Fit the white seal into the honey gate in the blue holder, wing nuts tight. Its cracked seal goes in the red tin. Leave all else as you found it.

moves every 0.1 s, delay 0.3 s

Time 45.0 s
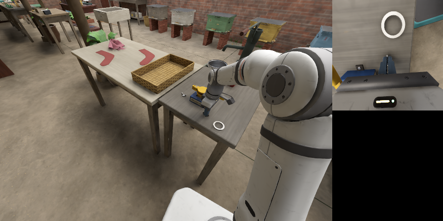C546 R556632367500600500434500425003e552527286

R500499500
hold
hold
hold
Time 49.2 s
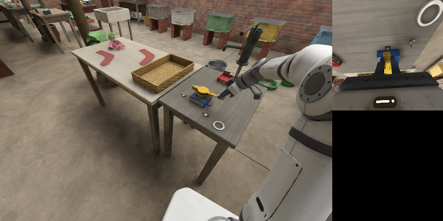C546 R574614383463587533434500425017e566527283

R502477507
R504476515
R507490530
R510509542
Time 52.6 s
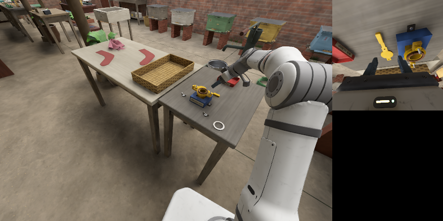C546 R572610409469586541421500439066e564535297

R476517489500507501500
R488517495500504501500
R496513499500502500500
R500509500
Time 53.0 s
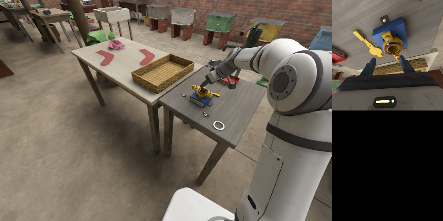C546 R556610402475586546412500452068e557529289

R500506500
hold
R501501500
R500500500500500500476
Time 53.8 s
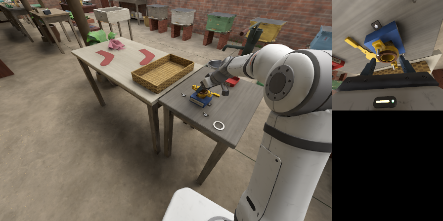C546 R554616401477586546411500455063e556529289

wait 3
R500497500
R500495500
R500490500
R501485501
R510484509502503500500
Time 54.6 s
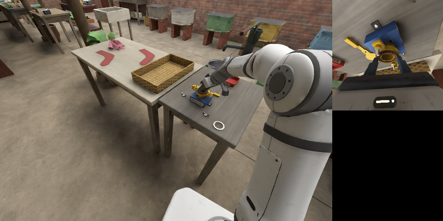C546 R554616401477586546411500455055e556529289

R521491519502507500500
R531498529503510501500
R538500534504512501500
R540503537504513501500
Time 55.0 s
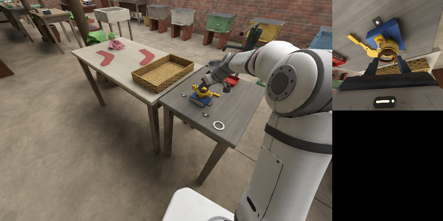C546 R556611403478585547410501456055e557529289

R540505537504513500500
R540505537505513500500
R541505536505513500500
R540507536505513500500
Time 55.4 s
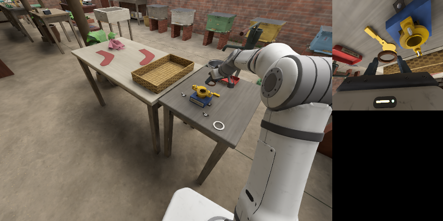C546 R573611419486582555403501474055e563538301

R540508536505513500500
R540508536505513500500
R540508536505513500500
R539509535504512500500
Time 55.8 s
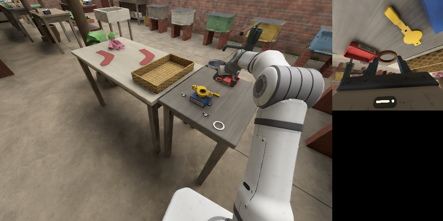C546 R588614433496579561400502491055e568546309

R537510533504512501500
R530511527504510501500
R521509519503507500500
R511505510502504499500
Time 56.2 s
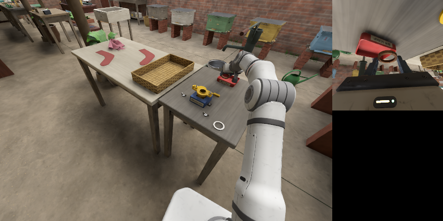C546 R607618450508575565401501511055e576569324

hold
hold
hold
R501513497
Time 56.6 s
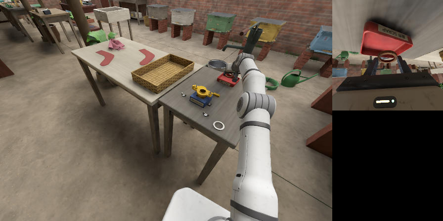C546 R615622457514573567402500521055e578579328

R502524495
R502523496
R500515498
R499509499
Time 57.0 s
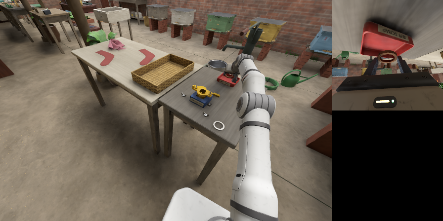C546 R615623456514573567402500520055e578578328

R499506500
R500503500
R500503500500500501510
R500503500500500501508
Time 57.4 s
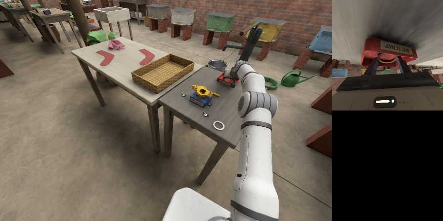C546 R615631455514573567402500521055e578578328

hold
hold
hold
hold
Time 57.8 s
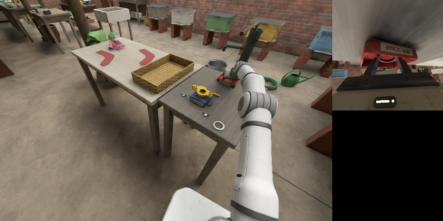C546 R615632455514573567402500520064e578578328

R500485500
R499472497500500500513
R494473487499499500500
R488485475498498500500
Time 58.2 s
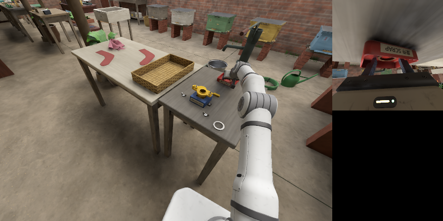C546 R615632455514573567402500520063e578578328

R483492463497497500500
R480495454497497500500
R478497451497496500500
R478499451496496500500
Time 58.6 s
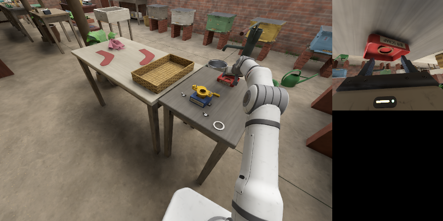C546 R611622446512574566402500518076e576562320

R478500451496496500500
R478500451496496501500
R478500451496496501500
R479501452495496500500
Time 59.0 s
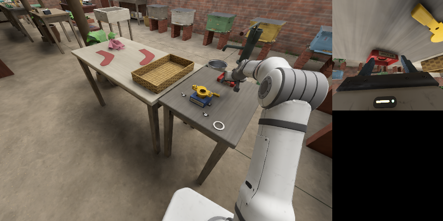C546 R603621427509576564401501513076e571546308

R478501452495496500500
R478501451496496501500
R478502451496496501500
R478502452496496500500
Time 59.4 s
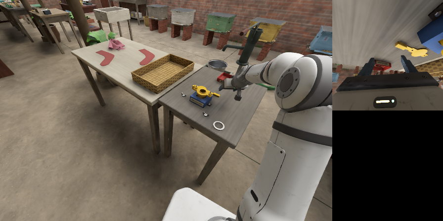C546 R592621404505580559400501507076e565531290

R478502452496496500500
R478502452496496501500
R478502452496496501500
R479503452496496500500
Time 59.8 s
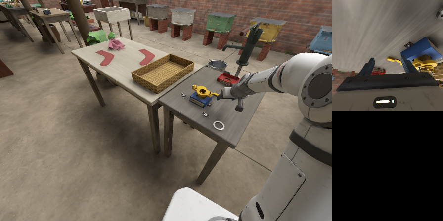C546 R583622383502583556400501501076e560523275

R480504453496496500500
R480504456496497500500
R484505465497497500500
R489505475
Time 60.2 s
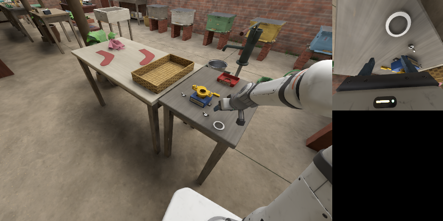C546 R575623365499585552400501496076e556519263

R495504487498499501500
hold
hold
hold
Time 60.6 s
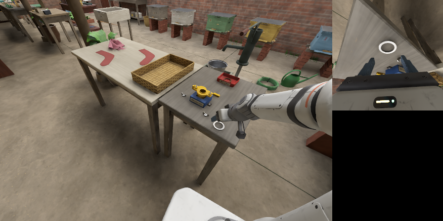C546 R568625351497587549400501492076e552516251

R500511499501500500492
R500520498501499500500
R500519498
R500513499
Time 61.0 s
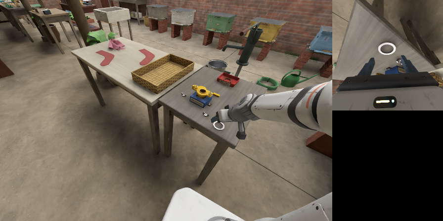C546 R569626351496587549400500492076e553516252

R500508500
R500505500
hold
hold
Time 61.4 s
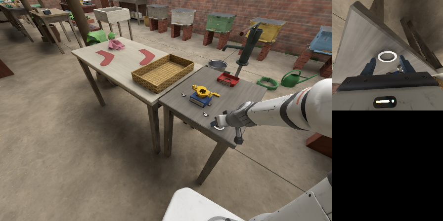C546 R569633350496587549400500491068e554517256

R500500500500500500476
hold
hold
hold
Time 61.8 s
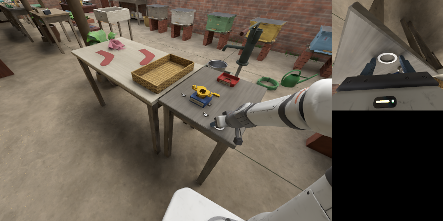C546 R569633350496587549400500491066e554517257

hold
hold
R500493500
R500486501
R498479508500498500500
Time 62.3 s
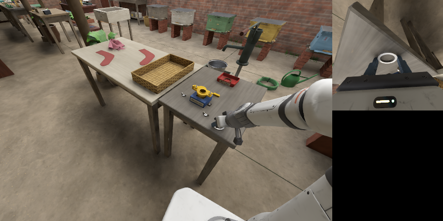C546 R569633350496587549400500491055e554517257

R495476517500495500500
R492473527500493500500
R490471535500492500500
R488472540500492500500
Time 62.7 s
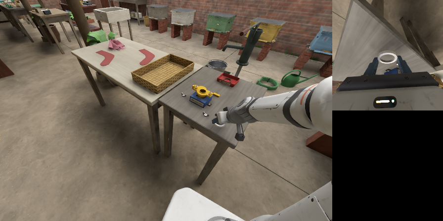C546 R568625354494587549401500488055e553517254

R488474542500492500500
R488476543500491500500
R487479544500491500500
R487483545501491500500
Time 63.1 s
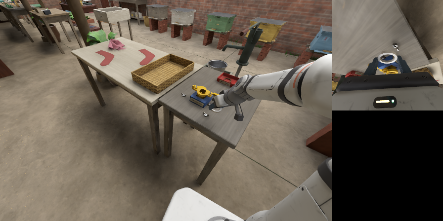C546 R564615368490587548402500478055e554518259

R487487545501492501500
R488498544501492501500
R489509539501492500500
R493516526501494500500
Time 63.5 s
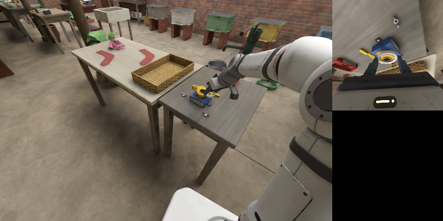C546 R558606389482587546407500464055e555523276

R497518511500496500500
R499512503
hold
R500500499
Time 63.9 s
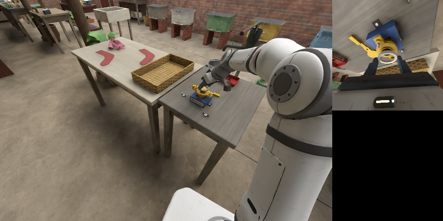C546 R554611401478587544410500456055e556528287

hold
hold
hold
R500502500
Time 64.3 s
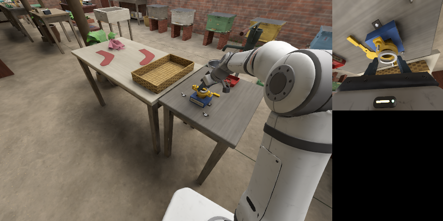C546 R554613401478587544411500455055e556529289

R500505500501500501500
R500506500
R500506500
R500507500
R500509500
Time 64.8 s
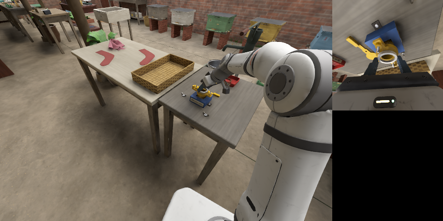C546 R554615401477587544411500455055e556529289

R500509500
hold
R500504500
R500501500
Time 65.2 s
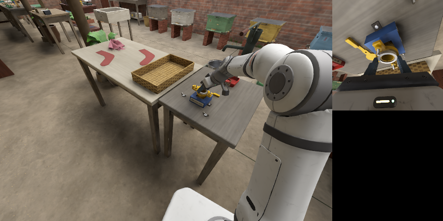C546 R554616401477586546411500455055e556529290

R500500500
R500499500
hold
hold
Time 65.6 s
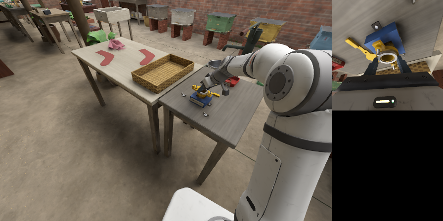C546 R554616401477586545411500455055e556529290

hold
R500498500
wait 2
R500498500500499500513
hold
R500498500500500500500
R500497500
R500491500
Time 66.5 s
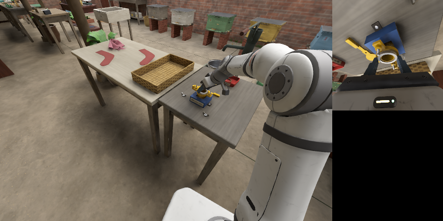C546 R554616401478587544411500455055e556529290

R501483500
R508482502500497500500
R518483507500493500500
R530489514500490500500
